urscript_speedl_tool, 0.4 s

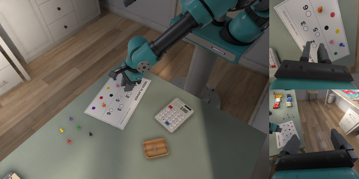R -86 414 884, -77 34 -54, -62 -20 76, 94. L -57 634 517, -31 94 -17, -47 0 88, 24. Camera 710, -3 79 62, 100 4 0

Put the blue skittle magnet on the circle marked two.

speedl(in_tool([0.000, 0.000, 0.000, 0.00, 0.00, 0.00]), a=5) # right
rq_move(0) # right
speedl(in_tool([-0.013, 0.217, -0.002, -0.11, -0.01, 0.24]), a=5) # left
rq_move(189) # left
